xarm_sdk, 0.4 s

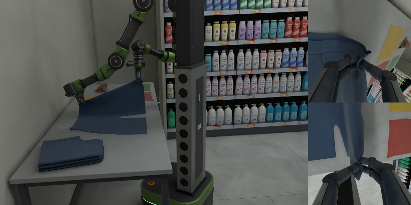R 234 107 1042, 18 -16 -97, 57 -78 24, 0, tips 0 -6 141, 12 8 144, -12 9 144. L 561 331 906, 22 -55 -80, 52 -63 58, 0, tips 0 8 142, 12 -8 144, -12 -9 145. Base. Camera -862 1609 1452, 52 -80 -30, -85 -53 -4
right.set_servo_cartesian([234.3, 107.1, 1041.7, 166.1, -2.9, 36.8])
right.set_gripper_position(0)
right.move_thumb(0.0, -6.1, 140.6)
right.move_index(11.5, 8.3, 144.3)
right.move_middle(-11.5, 9.1, 144.4)
left.set_servo_cartesian([560.8, 330.7, 905.7, 144.2, 8.4, 33.5])
left.set_gripper_position(0)
left.move_thumb(0.0, 7.6, 141.7)
left.move_index(11.5, -8.4, 144.0)
left.move_middle(-11.5, -8.8, 144.9)
base.move(0.0, 0.0, 0.0)

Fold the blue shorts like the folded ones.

right.set_servo_cartesian([233.7, 107.1, 1043.3, 166.1, -2.8, 36.8])
right.move_thumb(0.0, 10.6, 131.2)
right.move_index(11.5, -7.5, 136.7)
right.move_middle(-11.5, -7.1, 136.8)
left.set_servo_cartesian([561.2, 330.8, 906.1, 144.2, 8.4, 33.5])
left.move_thumb(0.0, -11.9, 130.5)
left.move_index(11.5, 8.4, 136.0)
left.move_middle(-11.5, 9.0, 136.6)
base.move(-0.1, 0.0, 0.0)
